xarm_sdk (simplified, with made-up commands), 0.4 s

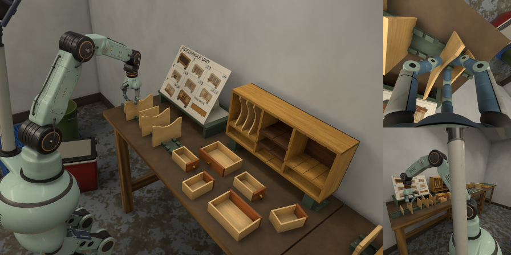R 505 116 115, 0 0 -100, 18 98 0, 23, tips 0 -19 147, 17 10 146, -16 10 146. Base. Camera -356 -1050 943, 62 54 -57, 68 -73 6
arm.set_servo_cartesian([504.8, 116.3, 115.0, 179.9, 0.0, 169.6])
arm.set_gripper_position(136)
arm.move_thumb(0.0, -19.4, 146.6)
arm.move_index(16.8, 9.7, 146.5)
arm.move_middle(-16.5, 9.8, 146.4)
base.move(0.0, 0.0, 0.0)

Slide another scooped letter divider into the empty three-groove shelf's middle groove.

arm.set_servo_cartesian([504.9, 116.3, 102.4, 179.9, 0.2, 169.6])
arm.set_gripper_position(138)
arm.move_thumb(0.0, -19.9, 146.5)
arm.move_index(17.2, 9.8, 146.0)
arm.move_middle(-16.5, 9.3, 146.5)
base.move(-0.1, 0.0, 0.0)
